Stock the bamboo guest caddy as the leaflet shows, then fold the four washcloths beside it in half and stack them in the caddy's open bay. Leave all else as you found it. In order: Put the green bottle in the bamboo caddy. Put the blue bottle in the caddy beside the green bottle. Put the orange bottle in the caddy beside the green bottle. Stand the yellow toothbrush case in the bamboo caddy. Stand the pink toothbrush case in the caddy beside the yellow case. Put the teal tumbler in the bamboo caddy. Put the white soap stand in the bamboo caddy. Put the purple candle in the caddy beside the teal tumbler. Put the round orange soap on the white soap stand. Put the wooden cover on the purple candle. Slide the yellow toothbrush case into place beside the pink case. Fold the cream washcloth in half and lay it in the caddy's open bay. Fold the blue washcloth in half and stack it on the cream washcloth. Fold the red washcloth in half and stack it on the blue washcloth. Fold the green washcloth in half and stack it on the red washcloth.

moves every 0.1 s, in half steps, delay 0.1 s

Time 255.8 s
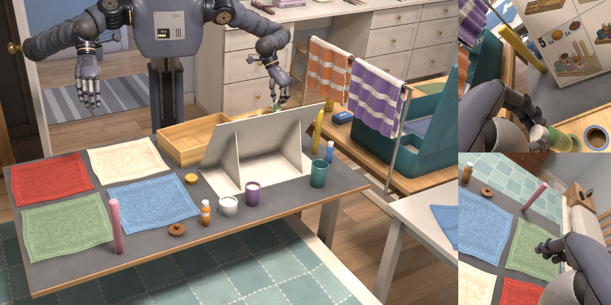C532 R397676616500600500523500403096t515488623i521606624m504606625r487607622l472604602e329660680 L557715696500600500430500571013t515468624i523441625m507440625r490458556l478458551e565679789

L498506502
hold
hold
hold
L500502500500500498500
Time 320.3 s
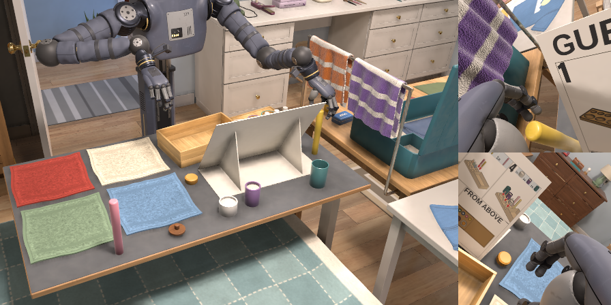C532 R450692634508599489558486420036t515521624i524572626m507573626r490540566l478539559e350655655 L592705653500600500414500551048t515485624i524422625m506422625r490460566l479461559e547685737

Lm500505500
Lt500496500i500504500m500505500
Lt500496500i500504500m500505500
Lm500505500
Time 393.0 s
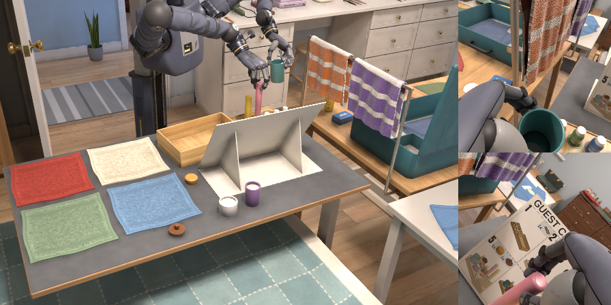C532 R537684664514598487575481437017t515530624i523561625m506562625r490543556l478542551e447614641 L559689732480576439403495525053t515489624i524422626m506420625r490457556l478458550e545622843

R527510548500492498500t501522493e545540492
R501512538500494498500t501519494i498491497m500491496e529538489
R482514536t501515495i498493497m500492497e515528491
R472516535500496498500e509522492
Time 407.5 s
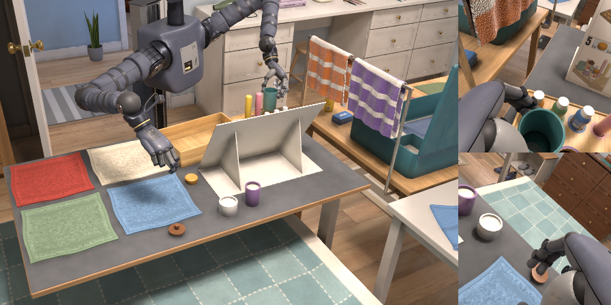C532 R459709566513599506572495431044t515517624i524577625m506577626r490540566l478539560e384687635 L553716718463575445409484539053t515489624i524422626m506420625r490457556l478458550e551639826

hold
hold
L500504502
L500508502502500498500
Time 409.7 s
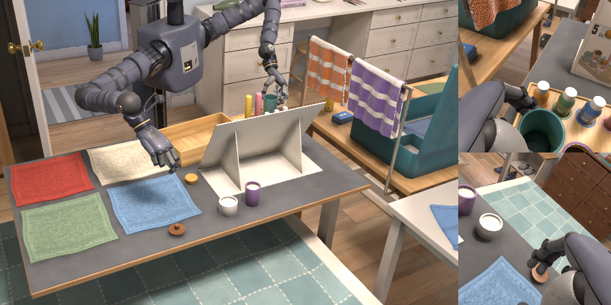C532 R459709566513599507572495431044t515517624i524577625m506577626r490540566l478539560e384687635 L553724719464577447409485539053t515489624i524422626m506420625r490457556l478458550e555646824

L500504500
L500502500
hold
hold
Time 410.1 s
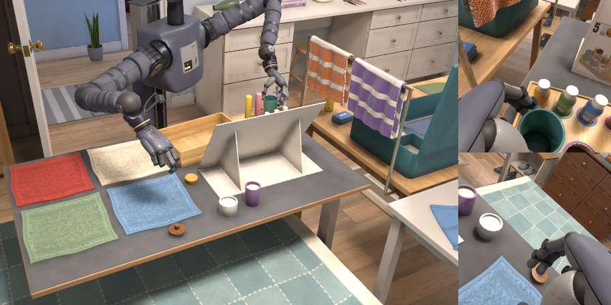C532 R459709566513599507572495431044t515517624i524577625m506577626r490540566l478539560e384687635 L554725719464577446409485539053t515489624i524422626m506420625r490457556l478458550e555647824

L498502500
L500504500
L500508500
L500510500
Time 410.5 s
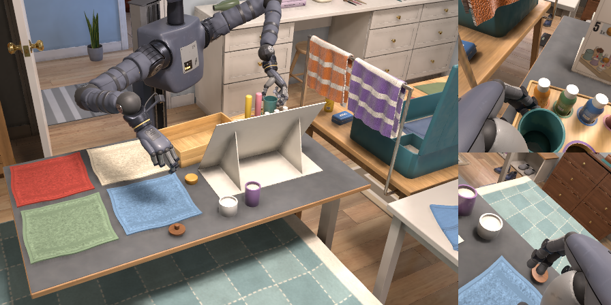C532 R459709566513599507572495431044t515517624i524577625m506577626r490540566l478539560e384687635 L553726719464577446409485539053t515489624i524422626m506420625r490457556l478458550e556647824

L500508502
L500508502
L498510500
L500510500
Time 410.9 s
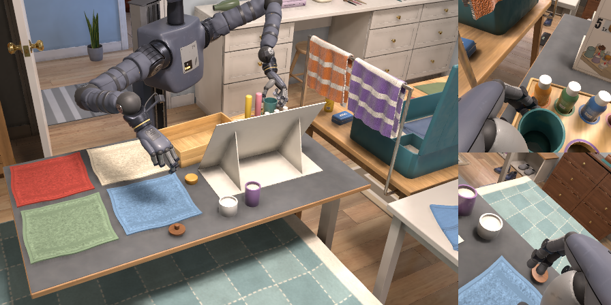C532 R459709566513599507572495431044t515517624i524577625m506577626r490540566l478539560e384687635 L553728719464577446409485539053t515489624i524422626m506420625r490457556l478458550e556650824

L500506500
hold
L498502500
L500502500
hold
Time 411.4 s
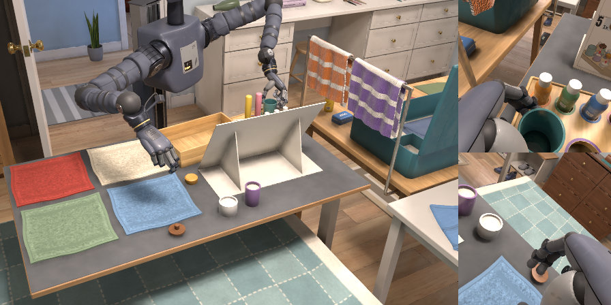C532 R459709566513599506572495431044t515517624i524577625m506577626r490540566l478539560e384687635 L553730719465577446409485539053t515489624i524422625m506420625r490457556l478458550e557651824

hold
Lt502479497i498511498m500509498
Lt501493500i499504500m500503500
Lt500501500i500499500m500499500
Lt500502500i500498500m500498500
Lt500503500i500497500m500497500
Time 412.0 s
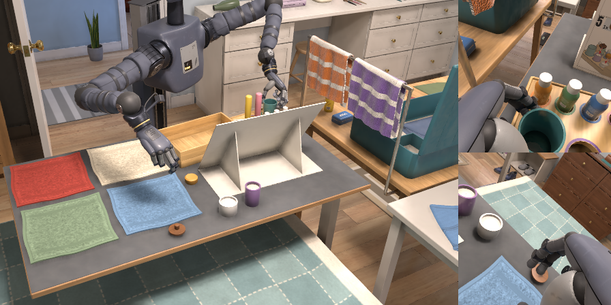C532 R459709566513599507572495431044t515517624i524577625m506577626r490540566l478539560e384687636 L553730719465577446409485539056t516491624i524421626m506419625r490457556l478458550e557651824

Lt500503500i500496500m500496500
Lt500510500i500487500m500489500r500502504l501502502
L500500500t500508500i500488500l500502505
Lt499505500r500502507l500501504
Lr500500504l500501506
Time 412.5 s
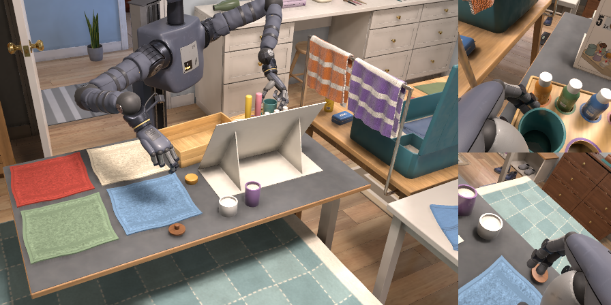C532 R459709566513599507572495431044t515517624i524577625m506577626r490540566l478539560e384687636 L553730719464577446409485539075t516499624i524409626m506409625r490459558l479460553e557651824

Lr500500503
Lt500499500r500500502l501501504
Lr500500502
Lr500500502
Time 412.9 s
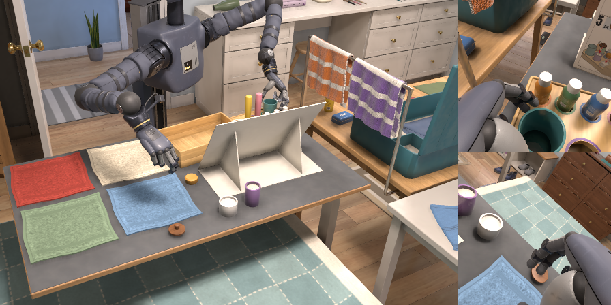C532 R459709566513599507572495431044t515517624i524577625m506577626r490540566l478539560e384687635 L553730719464577446409485539078t515500624i524407626m506407625r490459564l479461559e557651824

Lr500500502
hold
Lr500501501
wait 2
L500492500
L500484500
L498476500
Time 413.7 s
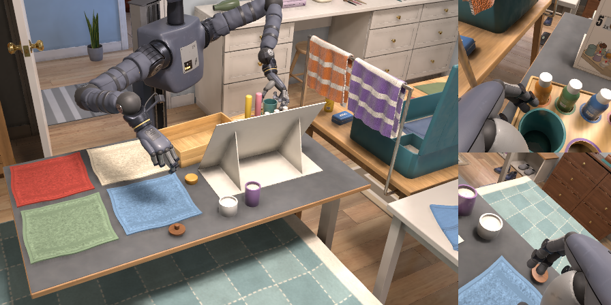C532 R459709566513599507572495431044t515517624i524577625m506577626r490540566l478539560e384687635 L554729719464577446409485539078t515500624i524407626m506407625r490460566l479461559e557651824

L498468500
L500464502
L501464506
L503466516502500498500
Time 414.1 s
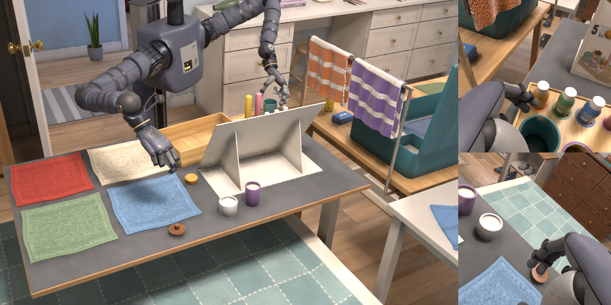C532 R459709566513599507572495431044t515517624i524577625m506577626r490540566l478539560e384687635 L553723719464577446409485539078t515500624i524407626m506407625r490460566l479461559e554645825

R500498502 L507468529505500495500
L511474549509498492500
L513480565510498490500e463482557
L515482573512500490500e463492565
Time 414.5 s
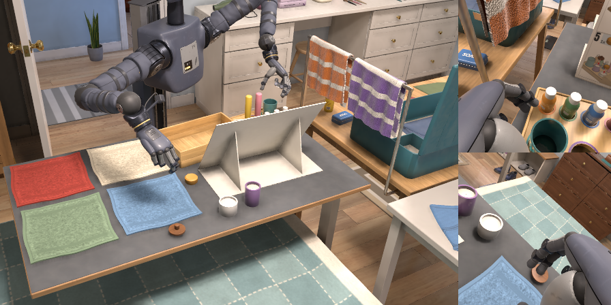C532 R459709566513599507572495431044t515517624i524577625m506577626r490540566l478539560e384687636 L555716726468580449408487538078t515500624i524407626m506407625r490460566l479461559e548636830

L515484575514500489500e456486560
L515484575514500487500e451484555
L515484573514498487500
L515482573514498489500
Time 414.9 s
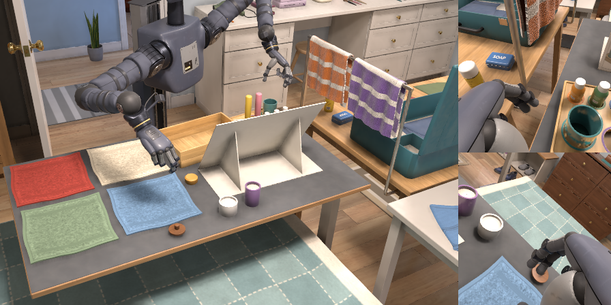C532 R459709566513599507572495431044t515517624i524577625m506577626r490540566l478539560e384687635 L559712742475586456407492537078t515500624i524407626m506407625r490460566l479461559e538635845

L517484574514500489500
L517484576512500488500
L517484574512498488500
L515484575514498489500
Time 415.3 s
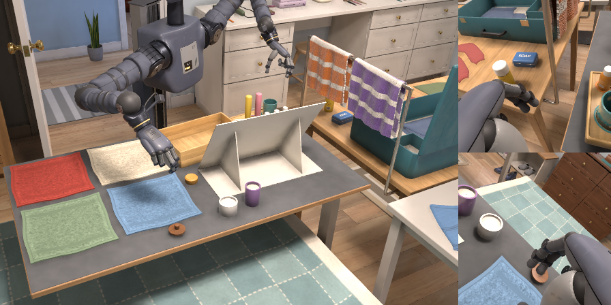C532 R459709566513599507572495431044t515517624i524577625m506577626r490540566l478539560e384687635 L562709759483592464406497535078t515500624i524407626m506407625r490460566l479461559e527636858

L515484575514498489500
L515484575514498489500e441504537
L517484574514500489500e438492527
L516486568514500489500
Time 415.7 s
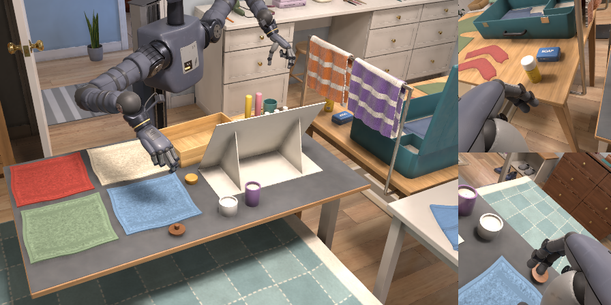C532 R459709566513599507572495431044t515517624i524577625m506577626r490540566l478539560e384687635 L566706775491596473406501534078t515500624i524407626m506407625r490460566l479461559e515640869

L512488557512498490500
L510490543509498492500
L507492529505500495500
R500500500 L503496516
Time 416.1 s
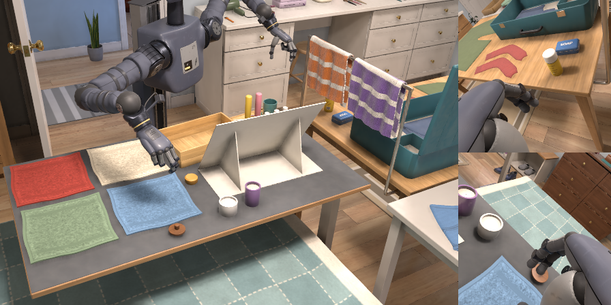C532 R459709566513599507572495431044t515517624i524577625m506577626r490540566l478539560e384687635 L569703788498598481406505533078t515500624i524407626m506407625r490460566l479461559e504638872

L501500506
hold
hold
R511508494500504500500t500496500i500504500m500504500
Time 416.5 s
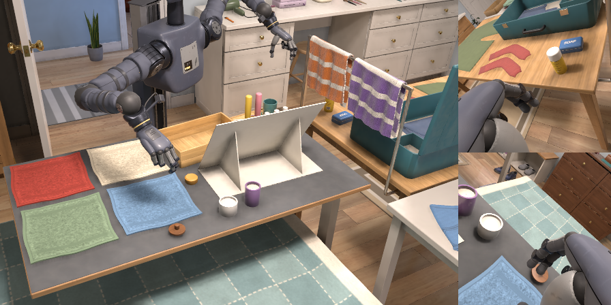C532 R459709566513599507572495431044t515517624i524577625m506577626r490540566l478539560e384687636 L569703790499598482406505534078t515500624i524407626m506407625r490460566l479461559e502638872

R522516488502508500500t500487500i500512500m500512500
R535524480502512500500t500480500i500520500m500520500
R544530474502516500500t500483500
R550536471504518501500
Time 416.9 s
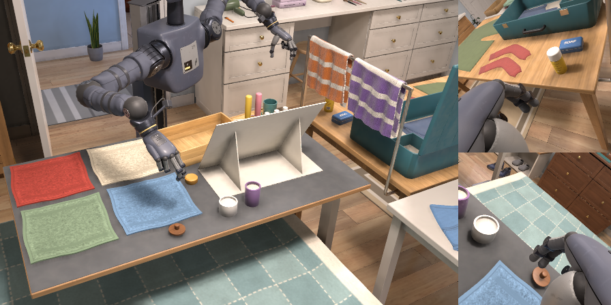C532 R465713563514599507567496426075t515502624i524592626m506592626r490540566l478539560e387683634 L569702790499598482406505534078t515500624i524407626m506407625r490460566l479461559e502638872

R553538468504518501500
R555540468504518499500
R556540470504520499500
R556540472504520499500
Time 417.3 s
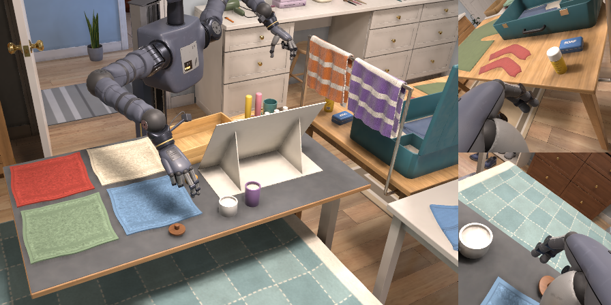C532 R476722556514599509556500417086t515496624i524597625m506597626r490540566l478539560e398671629 L569703790499598482406505534078t515500624i524407626m506407625r490460566l479461559e502638872

R553540477502516500500
R542538485502510500500e563484491
R533532492500504500500e548488496
R528528497e536496498
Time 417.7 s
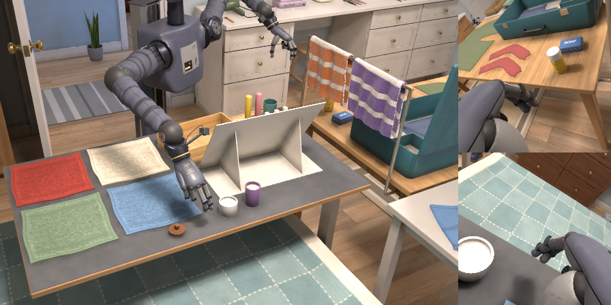C532 R487731552515598510548502412086t515496624i524597625m506597626r490540566l478539560e414665626 L569703790499598482406505534078t515500624i524407626m506407625r490460566l479461559e502638872

R525530502e532502496
R523528502e528500499
R520524501e526500499
R516518501
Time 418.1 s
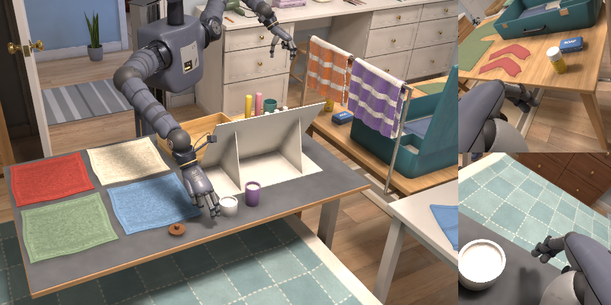C532 R492737552515598510548502412086t515496624i524597625m506597626r490540566l478539560e422665625 L569703790499598482406505534078t515500624i524407626m506407625r490460566l479461559e502638872

R511512502
R504506501
hold
hold
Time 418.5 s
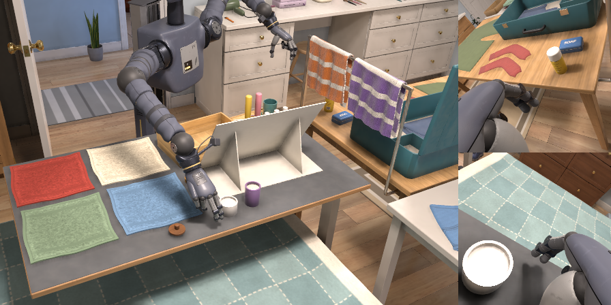C532 R494739552515598509548501412086t515496624i524597625m506597626r490540566l478539560e425665625 L569703790499598482406505534078t515500624i524407626m506407625r490460566l479461559e502638872

R505500503
R511500506
R518498509
R522498512
R527500514
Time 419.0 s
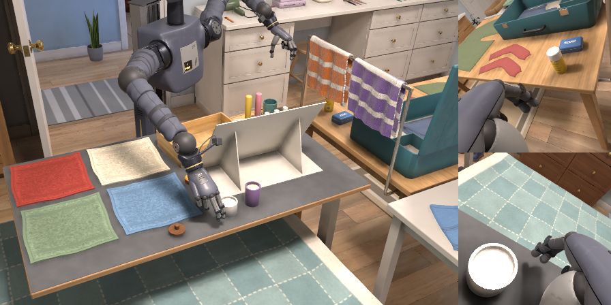C532 R496739553515598509547501412086t515496624i524597625m506597626r490540566l478539560e426665625 L569703790499598482406505534078t515500624i524407626m506407625r490460566l479461559e502638872

R527500514
R525500514
R525498514
R525500514
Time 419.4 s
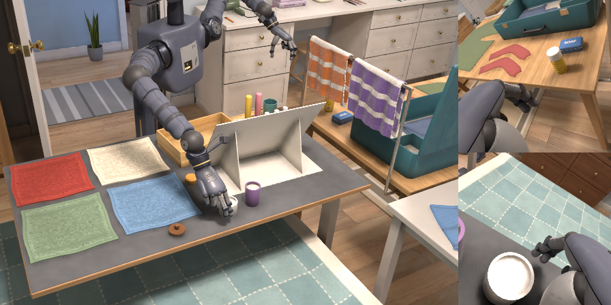C532 R502739556515598509547501412086t515496624i524597625m506597626r490540566l478539560e430663626 L569703790499598482406505534078t515500624i524407626m506407625r490460566l479461559e502638872

R524500512
R518500509
R511500506
hold
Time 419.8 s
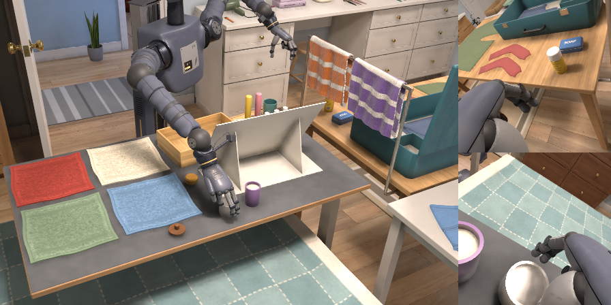C532 R507739559515598509547501412086t515496624i524597625m506597626r490540566l478539560e433662626 L569703790499598482406505534078t515500624i524407626m506407625r490460566l479461559e502638872

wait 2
Rt500506500i499495500m500496500
hold
Ri500495500m500496500
Rt500505500i500495500m500496500
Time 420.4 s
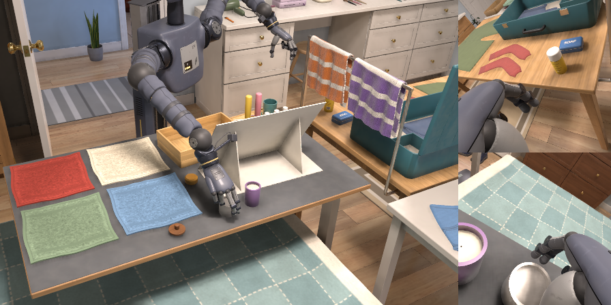C532 R508739559515598509547501412078t515501624i523593625m506594626r490540566l478539560e434662626 L569703790499598482406505534078t515500624i524407626m506407625r490460566l479461559e502638872

Rt500505500i500495500m500495500
Rt500505500i500495500
Rt500505500i500495500m500495500
Rt500505500i500495500m500495500
